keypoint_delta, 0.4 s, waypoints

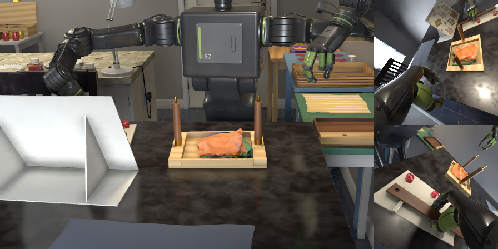R -303 538 1378, 0 100 -1, 100 0 -1, 25, tips 15 26 125, 24 66 126, 6 67 126, -10 40 66, -22 39 60. L 349 338 1236, 0 100 -1, 84 0 54, 42, tips 15 -19 124, 24 -75 125, 7 -76 125, -10 -40 66, -21 -40 59. Base. Camera 1482, -2 35 94, 100 4 0

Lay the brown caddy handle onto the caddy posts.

R500500500517499499482499500t502519493i498489496m500491496r500500496l501501496 L499499500496500497504501502t500500500i500500500m500500500r500500500l500500500 B501500500
